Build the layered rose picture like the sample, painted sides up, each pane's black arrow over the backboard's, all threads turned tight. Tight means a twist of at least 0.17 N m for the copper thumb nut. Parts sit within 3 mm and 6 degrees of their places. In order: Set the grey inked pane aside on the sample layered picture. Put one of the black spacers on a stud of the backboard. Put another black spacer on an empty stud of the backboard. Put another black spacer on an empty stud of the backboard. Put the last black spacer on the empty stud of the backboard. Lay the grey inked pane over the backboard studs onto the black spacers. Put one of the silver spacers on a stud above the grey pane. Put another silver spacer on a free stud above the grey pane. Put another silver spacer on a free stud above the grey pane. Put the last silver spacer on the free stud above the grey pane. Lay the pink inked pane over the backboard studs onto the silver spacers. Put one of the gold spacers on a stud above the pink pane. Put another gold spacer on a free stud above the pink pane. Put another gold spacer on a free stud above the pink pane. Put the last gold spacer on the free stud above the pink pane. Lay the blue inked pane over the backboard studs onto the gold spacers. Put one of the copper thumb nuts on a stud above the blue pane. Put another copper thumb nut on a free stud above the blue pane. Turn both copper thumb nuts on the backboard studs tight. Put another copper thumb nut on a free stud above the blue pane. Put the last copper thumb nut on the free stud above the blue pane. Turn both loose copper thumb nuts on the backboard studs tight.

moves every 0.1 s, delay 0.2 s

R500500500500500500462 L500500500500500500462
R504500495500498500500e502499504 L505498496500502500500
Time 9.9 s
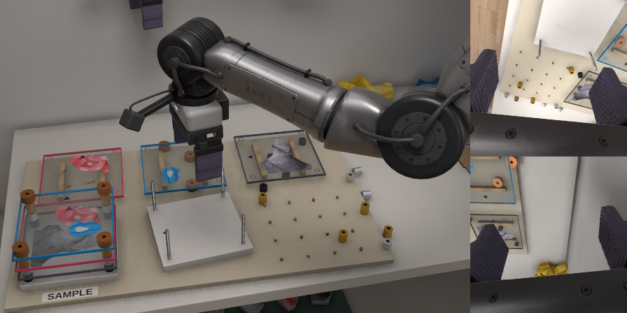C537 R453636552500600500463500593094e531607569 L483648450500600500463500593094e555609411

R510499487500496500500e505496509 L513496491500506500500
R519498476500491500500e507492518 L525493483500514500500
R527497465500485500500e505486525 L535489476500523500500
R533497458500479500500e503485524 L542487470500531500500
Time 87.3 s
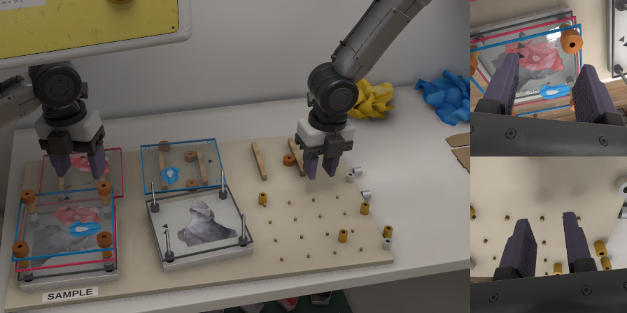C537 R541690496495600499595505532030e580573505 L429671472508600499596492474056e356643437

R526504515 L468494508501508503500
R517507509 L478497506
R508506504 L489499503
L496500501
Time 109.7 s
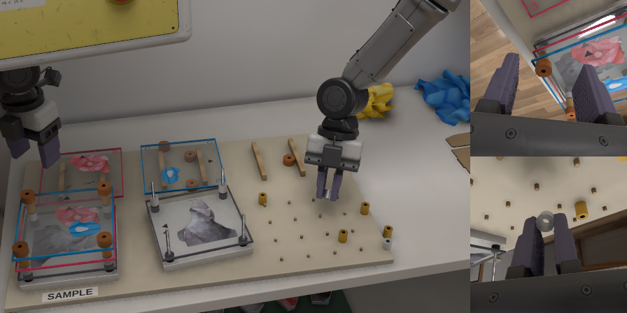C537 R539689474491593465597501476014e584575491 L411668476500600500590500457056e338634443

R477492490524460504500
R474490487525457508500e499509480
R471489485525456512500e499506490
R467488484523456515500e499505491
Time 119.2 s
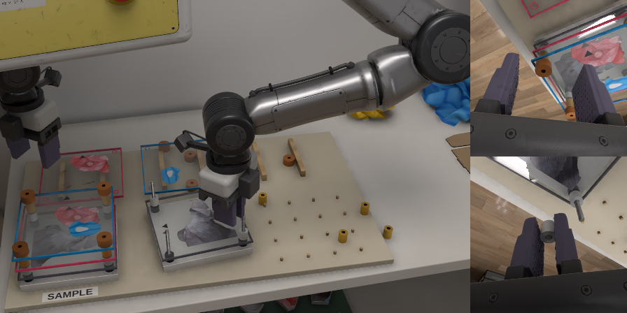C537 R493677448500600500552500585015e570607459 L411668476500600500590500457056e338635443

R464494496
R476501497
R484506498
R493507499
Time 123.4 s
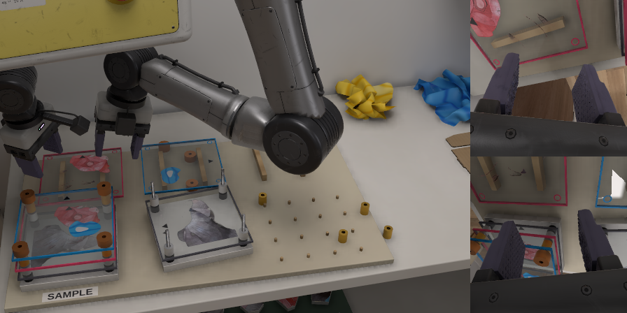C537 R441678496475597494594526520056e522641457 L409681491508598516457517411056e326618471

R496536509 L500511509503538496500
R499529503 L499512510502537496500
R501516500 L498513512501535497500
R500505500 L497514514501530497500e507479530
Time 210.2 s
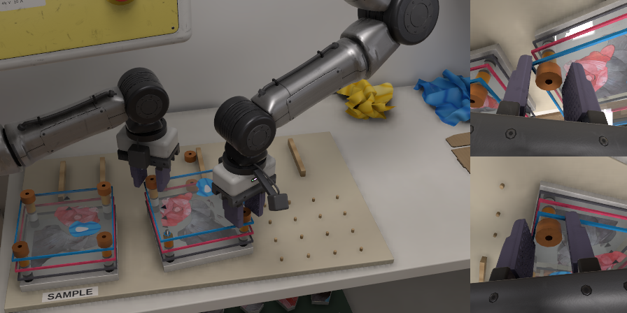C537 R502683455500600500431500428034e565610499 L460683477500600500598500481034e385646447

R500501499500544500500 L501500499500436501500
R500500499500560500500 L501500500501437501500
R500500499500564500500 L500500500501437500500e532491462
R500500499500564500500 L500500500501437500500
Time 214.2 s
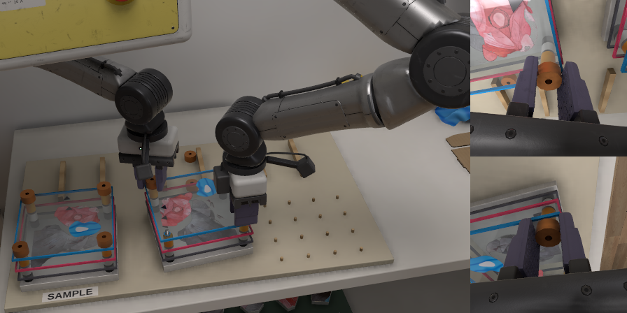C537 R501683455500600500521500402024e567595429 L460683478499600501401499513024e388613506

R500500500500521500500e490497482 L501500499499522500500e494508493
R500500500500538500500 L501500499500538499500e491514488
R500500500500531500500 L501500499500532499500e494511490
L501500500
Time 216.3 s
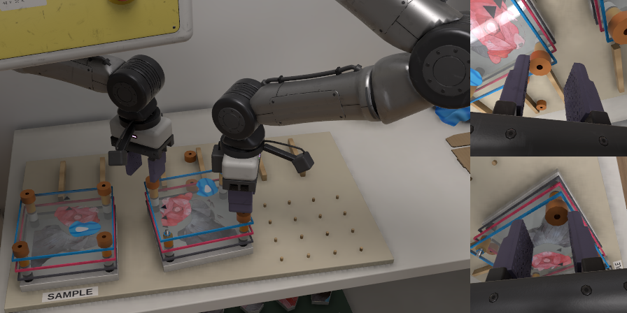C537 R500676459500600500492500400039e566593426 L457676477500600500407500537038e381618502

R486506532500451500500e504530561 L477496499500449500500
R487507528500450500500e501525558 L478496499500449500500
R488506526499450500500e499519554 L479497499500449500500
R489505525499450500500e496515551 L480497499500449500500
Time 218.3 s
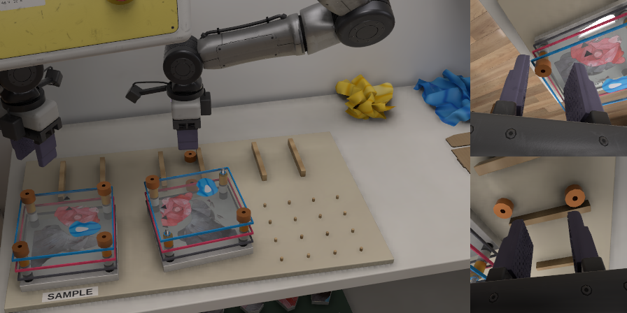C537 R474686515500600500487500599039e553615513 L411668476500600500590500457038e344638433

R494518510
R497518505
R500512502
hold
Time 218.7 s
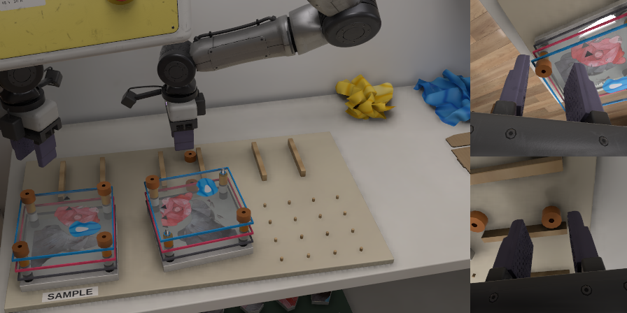C537 R471692521500600500479500598039e548617517 L411668477500600500590500457038e344638433

R500500500
hold
hold
hold
R500507499
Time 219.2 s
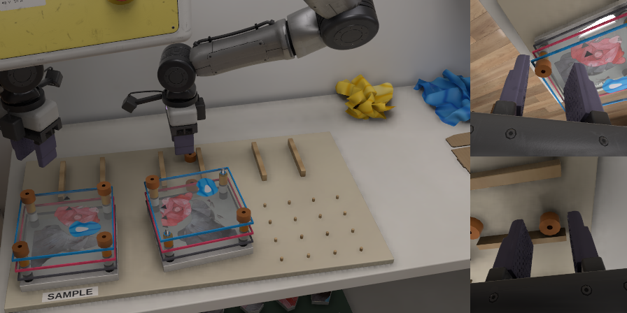C537 R471694522500600500479500598039e547618516 L411668476500600500590500457038e344638433

R500515499
R500519499
R500517499500500500462
R500511500
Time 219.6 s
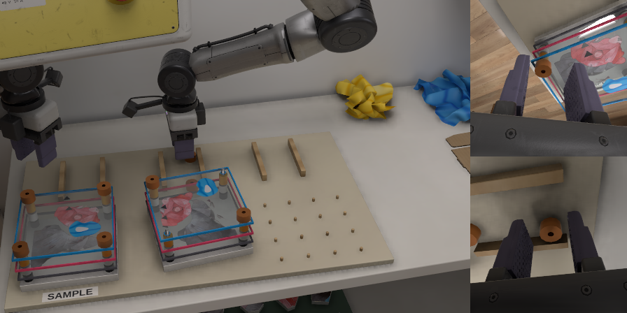C537 R471698521500600500479500598039e546619515 L411668476500600500590500457038e344638433

R500505500
hold
hold
hold
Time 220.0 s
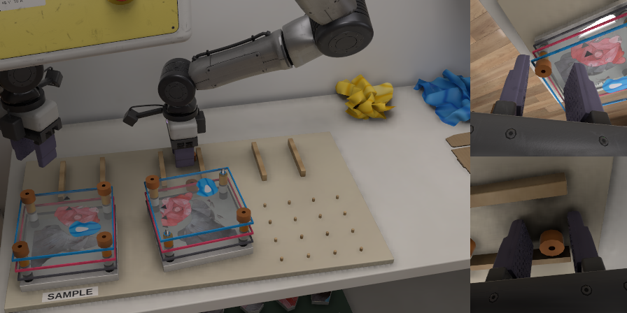C537 R471702521500600500479500598034e544621515 L411668477500600500590500457038e344638433

hold
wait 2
R500490500
R502479497
R508468488500503500500
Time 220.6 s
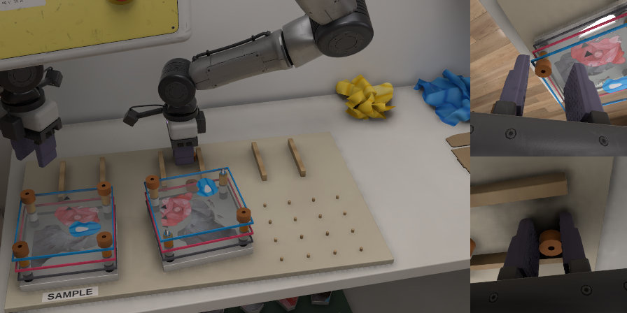C537 R471702521500600500479500598024e545621515 L411668476500600500590500457038e344638433

R514464476499508500500 L501500500
R519464464499515500500
R522467459500522500500
R524469456500526500500
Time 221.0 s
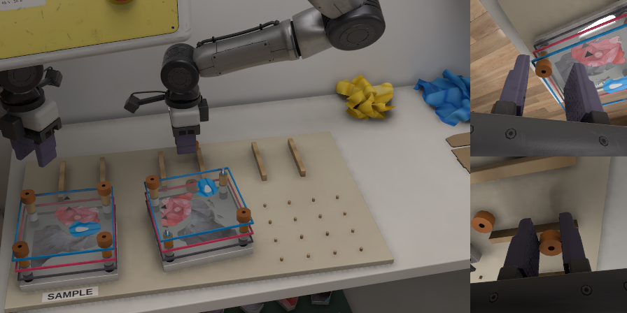C537 R474691517500600500484500599024e550617514 L411668477500600500590500457038e344638433

R524470456500526500500
R522473460500521500500
R519478466500515500500
R513489475499508500500
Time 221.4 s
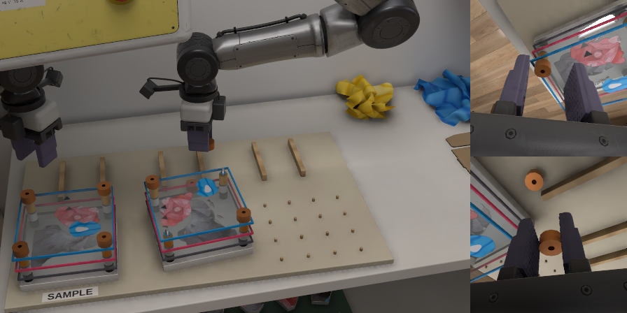C537 R483678499500600500517500599024e562611504 L412668476500600500590500457038e344638433

R509499484
R504503492500501500500
hold
hold
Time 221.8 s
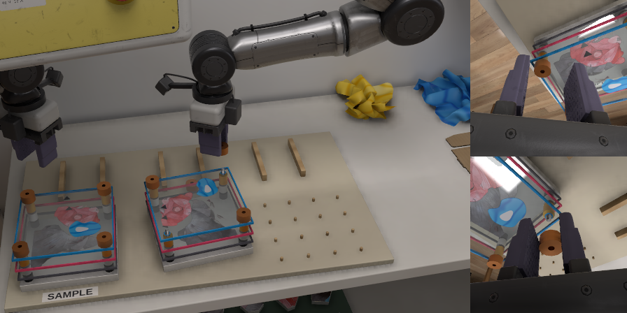C537 R489672488500600500531500595024e567607498 L412668476500600500590500457038e344638433

hold
R500506500
R500511500
R500514500
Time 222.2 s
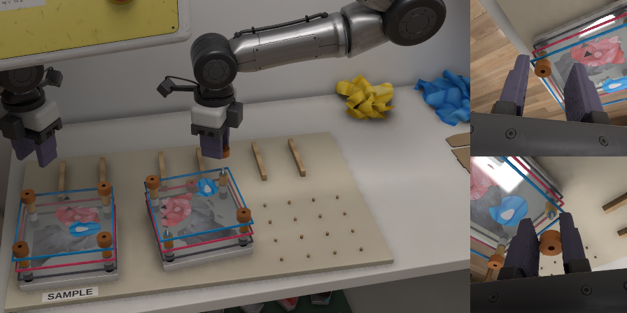C537 R489673488500600500531500595024e568607498 L412668476500600500590500457038e344638433

R499514500
R500512500
R500509500
R500507501
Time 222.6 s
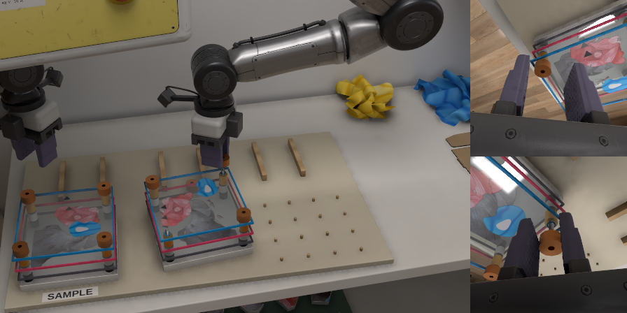C537 R489678488500600500531500595024e567608497 L412668477500600500590500457038e344638433

R500506501
R500505500
R500505500500500500510e498501503
hold
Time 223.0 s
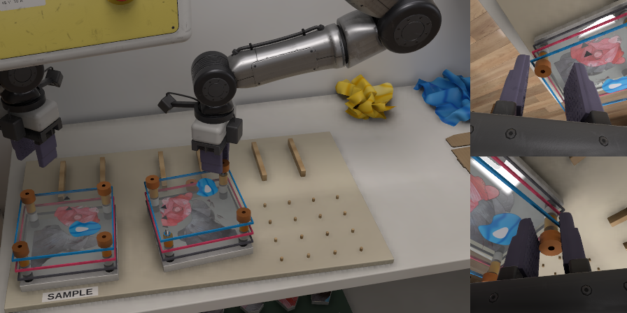C537 R489681488500600500531500595024e566609496 L411668476500600500590500457038e344638433

hold
hold
hold
hold
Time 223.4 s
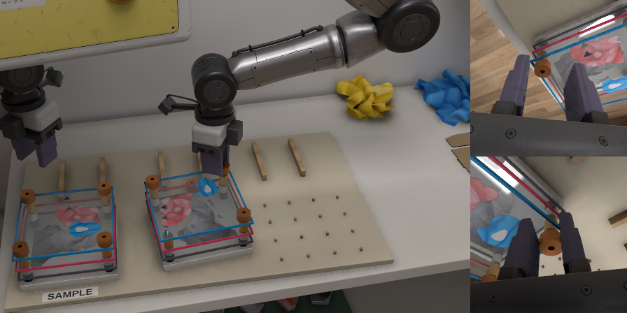C537 R489682488500600500531500595025e566609497 L412668476500600500590500457038e344638433

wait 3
Le493497509
Le485492522
Le479488532
Le479486536
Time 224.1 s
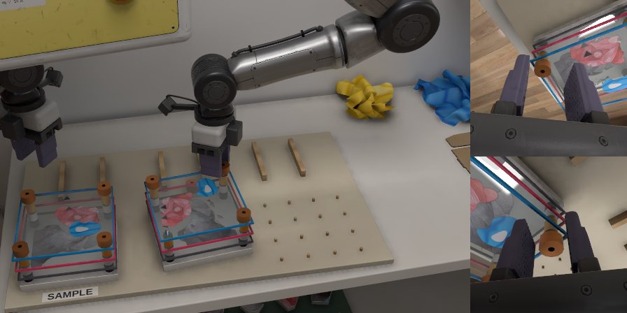C537 R489682488500600500531500595034e566610497 L412668476500600500590500457038e344638434

Le481484537
Le484483537
Le486482537
Le488481538
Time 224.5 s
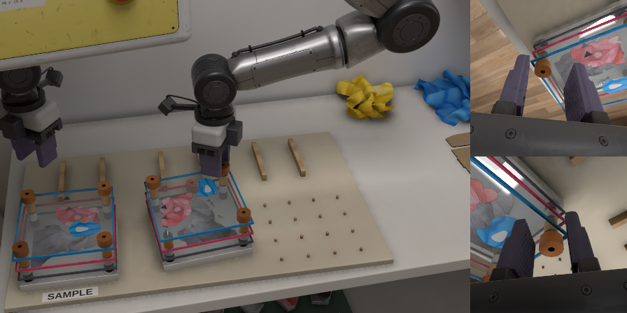C537 R489682488500600500531500595034e566609497 L411668476500600500590500457038e334631452

Le491480539
Le493478539
Le495477539
Le498476539
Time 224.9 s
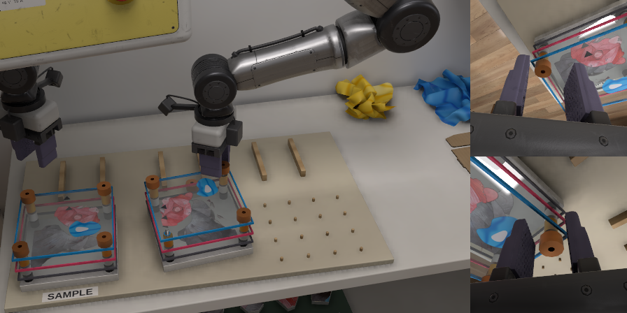C537 R489682488500600500531500595034e566610497 L411668476500600500590500457038e331625463

Le501475539
Le504474539
Le507473539
Le510472539
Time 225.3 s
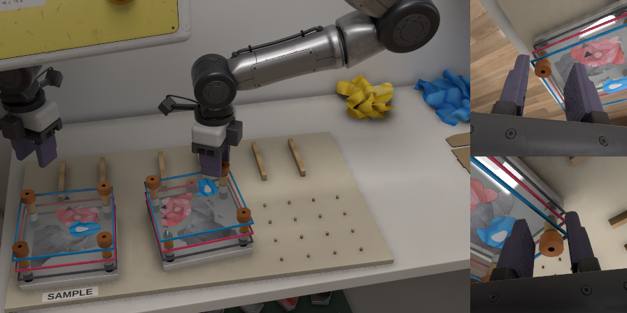C537 R489682488500600500531500595034e566610497 L411668476500600500590500457038e330615479

Le513470539
R501496500 L503501501500499500495e516476533
R502487501 L511504504500495500500e517493519
R510479506 L522508508500489500500e520511506
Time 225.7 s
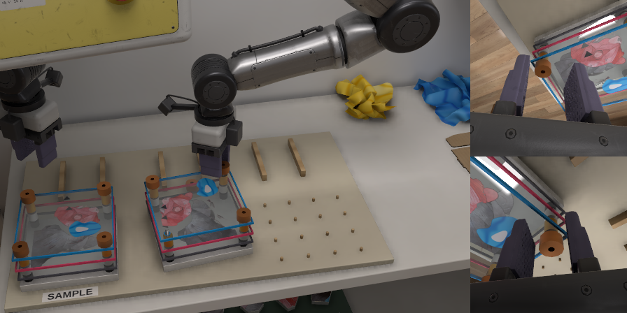C537 R489682488500600500531500595034e566609497 L411668477500600500590500457038e336602498

R524479518500501500500 L534513512499480500500e527524499
R537483529500503500500 L543516517500471500500e533531495
R545487534500505500500 L548518519500464500500e537536489
R547490535500505500500 L549519518500459500500e539538485
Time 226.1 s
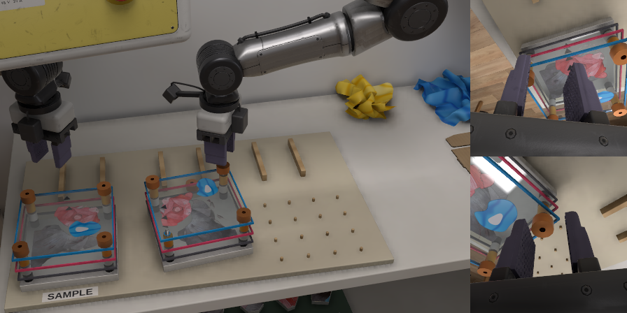C537 R493676491500600500532500595034e570602500 L419671479500600500596500471033e342606500

R547491535500506500500 L549519518501455500500e541537482
R546491535500506500500 L549519519501454500500e544534480
R544491533500505500500 L550519519501455499500e546530479
R538493529500503500500 L549519519501457499500e548525479
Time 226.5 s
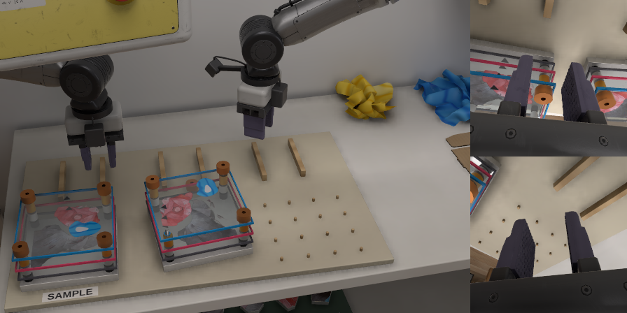C537 R511671505500600500538500592034e579579505 L439679487500600499597501526033e358621494

R528495521 L548519519501460500500e551520481
R518497513 L545518518500467500500e550513485
R508499506 L539516515500476500500e544507490
L531514513501485500500
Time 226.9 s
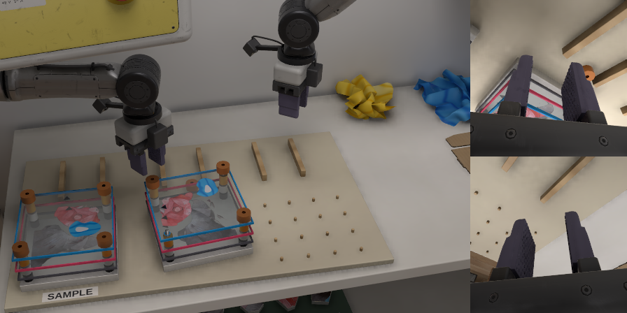C537 R527668516500600500543500590034e582562507 L459686494500600500564500577033e378631486

L521513509501493500500
L512511505
L504506502
hold
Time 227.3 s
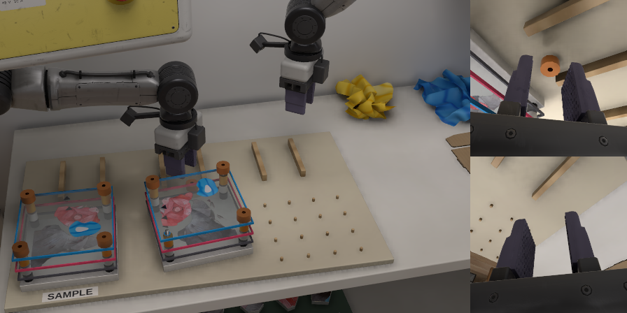C537 R529668518500600500543500590034e582560507 L473693500499600500543501590033e395633483

L500500500
hold
L500503500
L500510500e500496506
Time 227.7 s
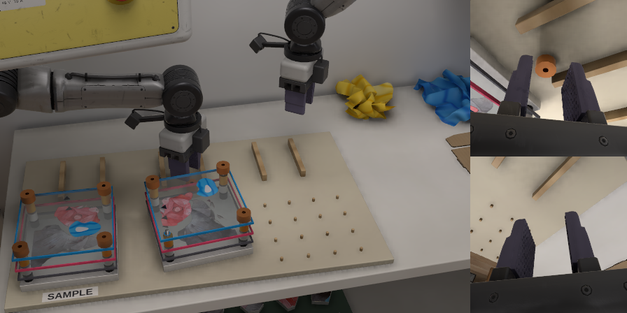C537 R529668518500600500543500590034e582560507 L474694500500600500543500590033e395633482

L499516499e502493510
L499518501e503492511
L500516500500500499467e504494509
L500510500e503495508
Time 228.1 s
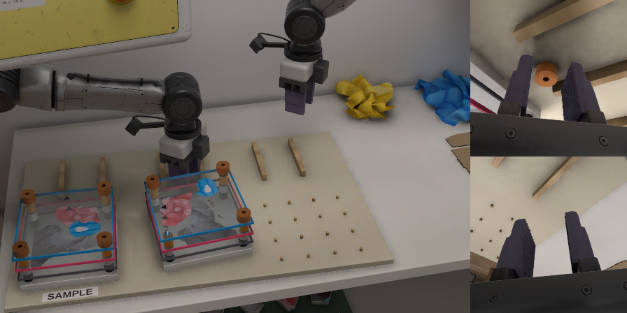C537 R529668518500600500543500590034e582560507 L473699500500600500543500590033e396632484

L499504500500500500500e501496506
L500500500
hold
R500500500
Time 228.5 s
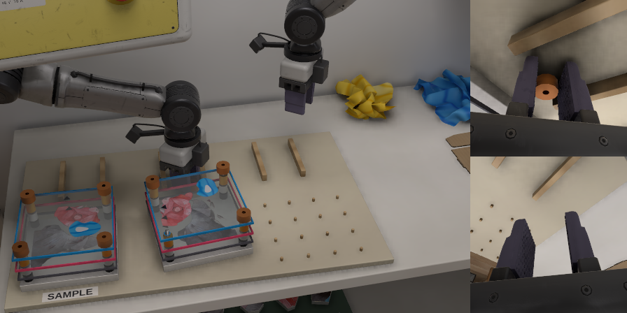C537 R529668518500600500543500590034e582560507 L473702500500600500543500590024e397629488

hold
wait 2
R493501494500490500500 L500489500e496502498
R486503488500478500500 L500477500e492503497
R480504483500465500500 L499462499
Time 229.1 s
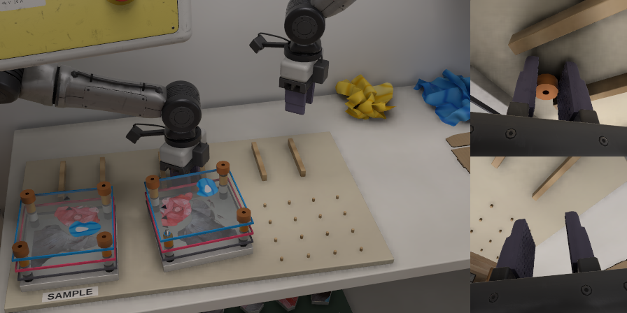C537 R529668518500600500542500591034e582560507 L473702500500600500543500590023e397629488

R480504482500456500500 L499453495500499500500
R480504483500451500500 L499451483500494500500e490506492
R481504483500450500500 L497459467500486500500e492516476
R481504483500450500500 L494474451500476501500e495529452
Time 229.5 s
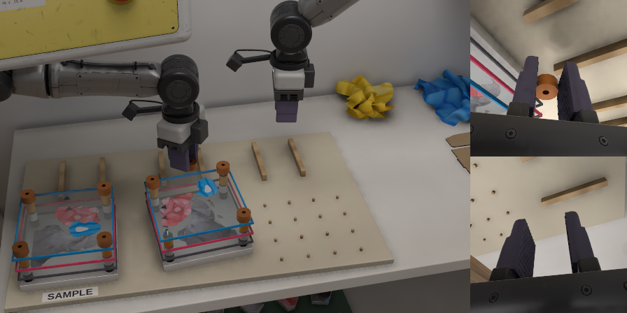C537 R521669511500600500491500600034e581566507 L473686499501600500542499591023e393629488

R483503485500450500500 L494486445500470501500e500535430
R485502487500454500500 L495493445499467500500e505533418
R487502488500458500500 L496495449500468500500e510525409
R487503489500460500500 L495495453500469500500e516516398
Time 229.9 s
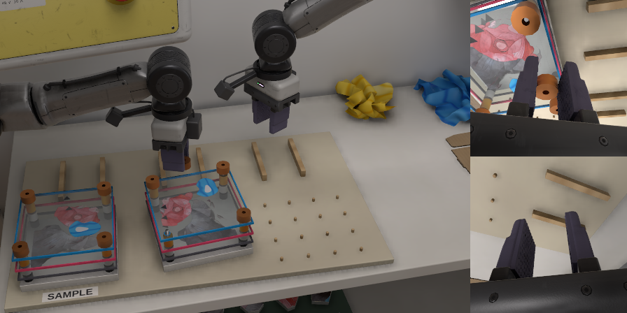C537 R514670505500600500429500570034e580575506 L471676480500600500510500600023e391639471

R486503488500459500500 L495495450500470501500e520504389
R485503487500458500500 L495495449500472501500e523491389
R484503487500455500500 L495495453500478501500e520482404
R483503486500452500500 L495497459500484501500e514478422
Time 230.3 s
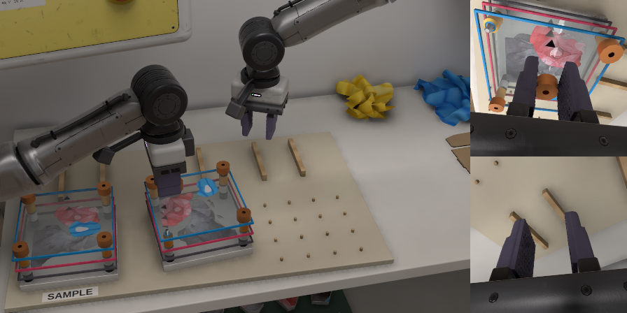C537 R508672500500600500402500520034e578581506 L469673460501600500467500594023e396646431

R480504484500450500500 L496503471501491501500e509480447
R478504482500451501500 L498508481e505485466
R477504481500457501500 L499507491e502492483
R479505482500466500500 L501503497
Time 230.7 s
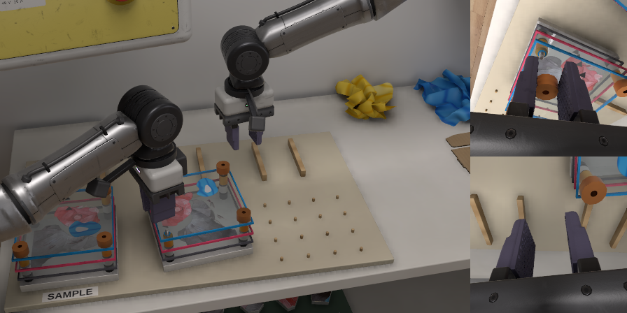C537 R501673494500600500411500454034e574590507 L467673446500600500449500586023e402639399

R483509486500480500500
R489512491
R495509495
hold
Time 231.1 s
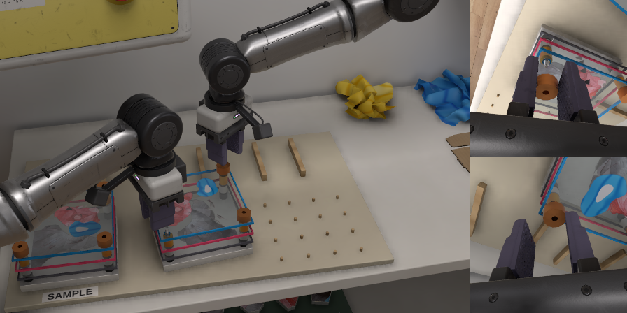C537 R493676488500600500437500422034e568601507 L467675444499600500449499586023e402637395

hold
hold
R500502500 L499506500
R500505500 L499511500e501497495
R500507500 L499513499e503495492
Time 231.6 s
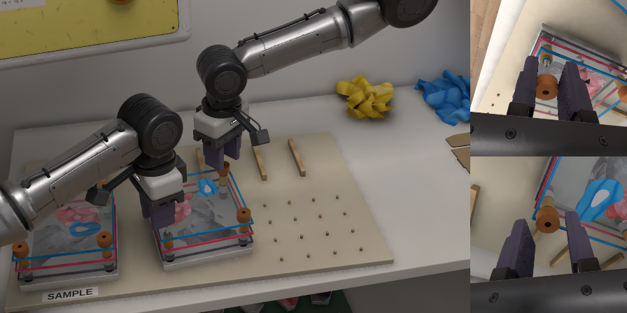C537 R492678487500600500437500423034e566603507 L467675444500600500449499586023e402637395

R501508499 L500511499e505495492
R501508500 L500509500e504496493
R500506500 L500507500e505496493
R500503500 L500506500e505495494
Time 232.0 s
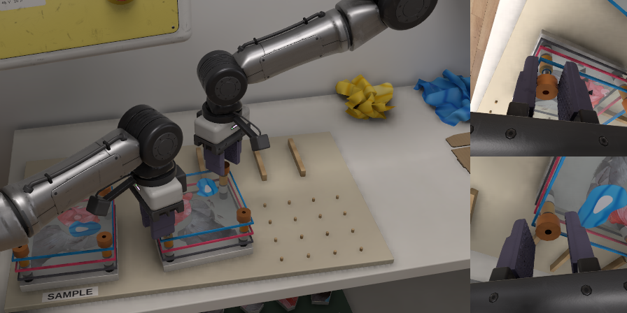C537 R492681487500600500436500423034e566604507 L467680444500600500449499586023e403635393

R500502500500500500480 L500506500e505496494
Le503497496
L500501500
R500500500
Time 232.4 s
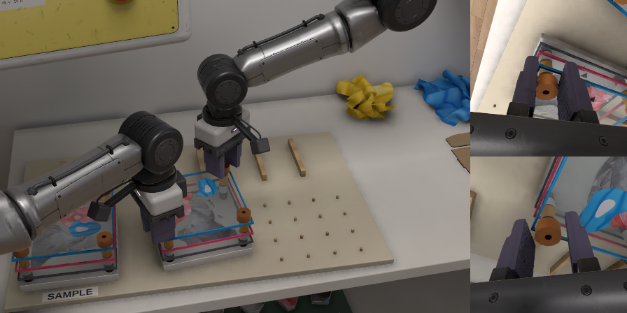C537 R492682487500600500436500423034e566605506 L467682444500600500449500586023e405633390

hold
hold
hold
hold
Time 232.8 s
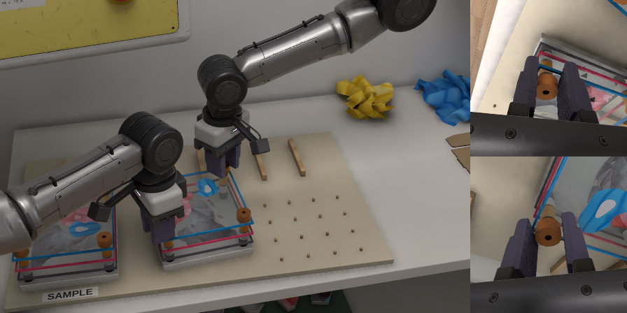C537 R492682487500600500436500423025e565605506 L467682444500600500449499586023e406633390

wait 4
R499500499
hold
hold
R499500499500525500500
R499500499500550500500
R499500499500563500500
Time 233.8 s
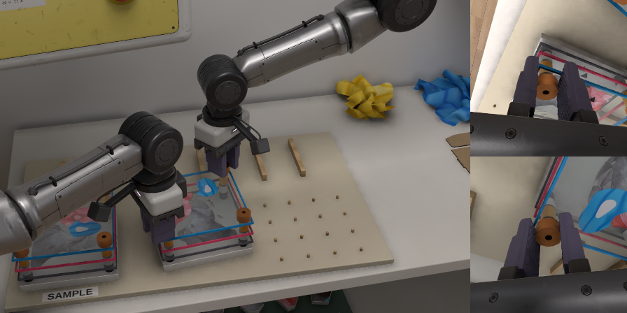C537 R492682487500600500435500424024e565605506 L467682444500600500449500586023e406633390

R499500499500564500500
R499500499500564500500
R499500499500564500500
R499500499500565500500
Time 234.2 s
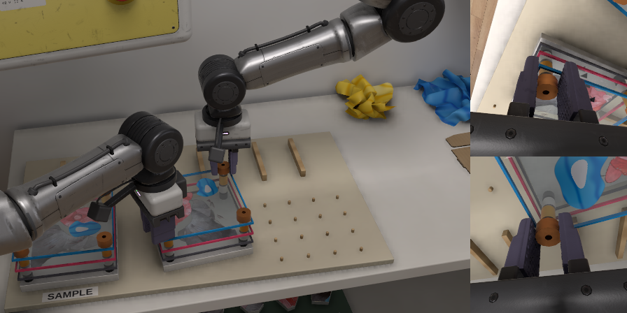C537 R492682487500600500400500500023e567606500 L467682444500600500449500586023e406633390

R499500499500565500500
R499500499500565500500
R499500499500565500500 L500501501500504500500
R499500499500565500500 L499501503500525500500
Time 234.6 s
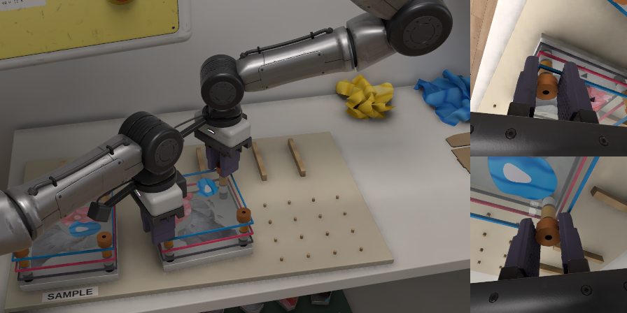C537 R492682487500600500437500578023e569608491 L467682444500600500449500586023e406633390

R499500499500565500500 L499501506500548500500e478520530
R499500500500564500500 L499501508500561500500e473524542
R499500500500564500500 L501501508500564500500e475522547
R499500500500565500500 L503501508500564500500e479518549
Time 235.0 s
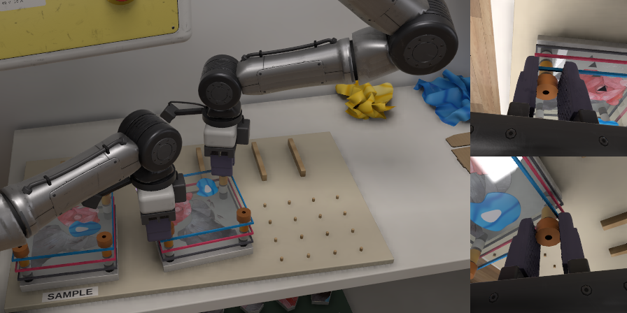C537 R492682487500600500533500595023e569610476 L466682446500600500501500600023e399639400

R499500500500565500500 L504501507500564500500e483515551
R499500500500564500500 L506501506500565500500e486512552
R499500500500564500500 L507501505500565500500e490508553
R499500500500565500500 L508501503500565500500e493505553
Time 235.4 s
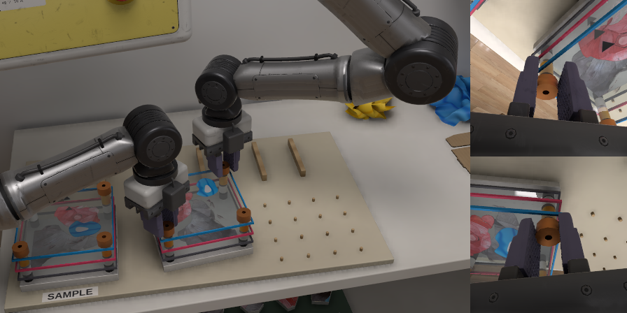C537 R492682487500600500590500544023e566613462 L467682448500600500571500570023e393645415

R499500500500565500500 L508501502500564500500e496501553
R499500500500565500500 L508501500500564500500e499498553
R499500500500565500500 L508501498500564500500e502495552
R499500500500564500500 L507501496500565500500e505493551
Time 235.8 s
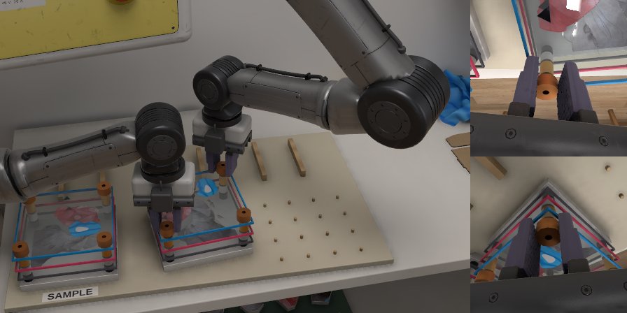C537 R492682487500600500590500457023e556616439 L470683449500600500599500488023e390647436

R500500500500560500512 L506501495500565500500e507490549
R500500500500540500500 L505501494500565500500e509487547
R500500500500513500500 L503501493500564500500e509488537
R500500500500479500500 L501501492500564500500e506493520
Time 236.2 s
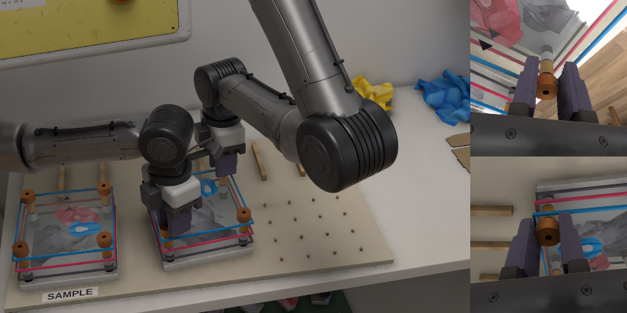C537 R492682487500600500528500404023e533619418 L473683448500600500552500415023e392644456

R500500500500453500500 L500501492500565500500e502498506
R500500501500439500500 L498501492500565500500e499500500
R500500500500436500500 L496501493500564500500e498499502
R500500500500436500500 L495501494500564500500e498498507
